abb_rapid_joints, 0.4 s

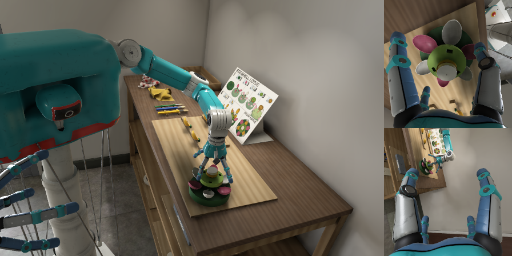R joints 79 70 -82 87 -3 60 154, 490 -176 429, -7 97 -24, 92 15 37, 126, tips 0 -73 123, 72 0 123, 0 72 123, -72 0 123. L joints 22 60 -28 107 -117 94 -57, 389 399 125, -1 1 -100, -4 -100 -1, 123, tips 0 68 125, 89 0 114, 0 -68 125, -91 0 113. Torso joints 601. Base. Camera 863 -262 769, -58 64 -51, 71 70 8
T_ROB_R: MoveAbsJ [79.1,70.3,-81.7,87.2,-2.6,60.2,153.9], vmax, fine, tool0;
T_ROB_R: g_MoveTo 126.1;
T_ROB_R: Set_thumb [0.0,-72.6,123.2];
T_ROB_R: Set_index [72.4,0.0,123.3];
T_ROB_R: Set_middle [0.0,72.4,123.3];
T_ROB_R: Set_ring [-72.4,0.0,123.3];
T_ROB_L: MoveAbsJ [21.5,60.5,-28.4,106.8,-117.2,93.6,-57.4], vmax, fine, tool0;
T_ROB_L: g_MoveTo 122.7;
T_ROB_L: Set_thumb [0.0,68.4,124.7];
T_ROB_L: Set_index [89.4,0.0,113.9];
T_ROB_L: Set_middle [0.0,-67.7,124.9];
T_ROB_L: Set_ring [-90.6,0.0,112.9];
Set_torso [600.6];
Set_base [0.0,0.0,0.0];

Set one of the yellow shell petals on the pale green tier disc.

T_ROB_L: MoveAbsJ [21.5,60.9,-28.1,107.4,-116.7,93.9,-57.2], vmax, fine, tool0;
T_ROB_L: g_MoveTo 120.4;
T_ROB_L: Set_thumb [0.0,62.9,123.2];
T_ROB_L: Set_index [96.4,0.0,107.9];
T_ROB_L: Set_middle [0.0,-64.7,122.7];
T_ROB_L: Set_ring [-96.0,0.0,108.5];
Set_base [0.2,0.1,0.0];
